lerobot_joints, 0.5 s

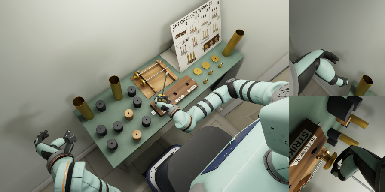R joints 34 29 -77 112 -7 -109 50, 422 -102 96, 69 -65 -33, 69 73 1, 0, tips 14 31 90, 16 43 92, 5 38 53. L joints 22 17 27 136 58 -121 105, 468 354 321, 63 -44 -64, -57 -82 0, 58, tips 13 -4 104, 20 -74 106, 6 -74 105. Torso joints 281. Base. Camera 186 235 866, 34 -31 -89, -65 -76 2
{"right_j1.pos": 33.5, "right_j2.pos": 29.1, "right_j3.pos": -76.7, "right_j4.pos": 112.2, "right_j5.pos": -6.6, "right_j6.pos": -109.4, "right_j7.pos": 49.6, "right_grip.pos": 0, "right_thumb_x.pos": 14.4, "right_thumb_y.pos": 31.2, "right_thumb_z.pos": 90.0, "right_index_x.pos": 15.9, "right_index_y.pos": 43.1, "right_index_z.pos": 91.6, "right_middle_x.pos": 5.5, "right_middle_y.pos": 37.6, "right_middle_z.pos": 53.3, "left_j1.pos": 22.3, "left_j2.pos": 16.6, "left_j3.pos": 27.3, "left_j4.pos": 135.7, "left_j5.pos": 58.0, "left_j6.pos": -121.0, "left_j7.pos": 105.4, "left_grip.pos": 72, "left_thumb_x.pos": 12.8, "left_thumb_y.pos": -3.9, "left_thumb_z.pos": 104.2, "left_index_x.pos": 19.7, "left_index_y.pos": -74.4, "left_index_z.pos": 105.6, "left_middle_x.pos": 5.5, "left_middle_y.pos": -74.4, "left_middle_z.pos": 105.3, "t1.pos": 280.9, "forward.pos": 0.0, "left.pos": 0.0, "turn_left.pos": 0.0}

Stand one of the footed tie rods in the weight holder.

{"right_j1.pos": 33.0, "right_j2.pos": 29.6, "right_j3.pos": -82.1, "right_j4.pos": 112.0, "right_j5.pos": -12.9, "right_j6.pos": -110.1, "right_j7.pos": 49.4, "right_grip.pos": 0, "right_thumb_x.pos": 16.5, "right_thumb_y.pos": 45.0, "right_thumb_z.pos": 81.7, "right_index_x.pos": 19.0, "right_index_y.pos": 30.5, "right_index_z.pos": 82.0, "right_middle_x.pos": 5.5, "right_middle_y.pos": 37.7, "right_middle_z.pos": 53.3, "left_j1.pos": 22.3, "left_j2.pos": 16.6, "left_j3.pos": 27.2, "left_j4.pos": 135.7, "left_j5.pos": 58.0, "left_j6.pos": -120.9, "left_j7.pos": 105.4, "left_grip.pos": 72, "left_thumb_x.pos": 13.0, "left_thumb_y.pos": -3.8, "left_thumb_z.pos": 104.1, "left_index_x.pos": 19.6, "left_index_y.pos": -74.6, "left_index_z.pos": 105.6, "left_middle_x.pos": 5.5, "left_middle_y.pos": -74.6, "left_middle_z.pos": 105.3, "t1.pos": 280.9, "forward.pos": 0.0, "left.pos": 0.1, "turn_left.pos": 0.0}
